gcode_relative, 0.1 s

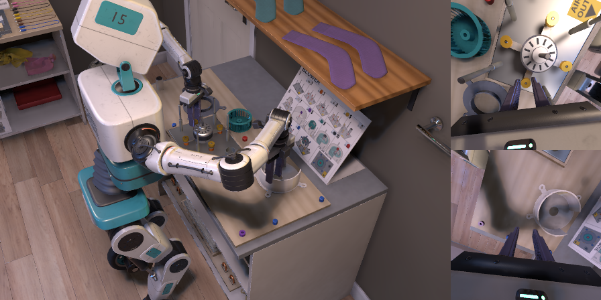R 448 -330 946, 0 0 -100, 96 28 0, 37. L 370 161 861, 0 0 -100, -87 -49 0, 30. Base. Camera -227 -1247 2142, 34 64 -69, 89 -46 0

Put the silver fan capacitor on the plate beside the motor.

T2 G91 G1 X0.0 Y0.0 Z0.0 A0.0 B0.0 C0.0 S36.2
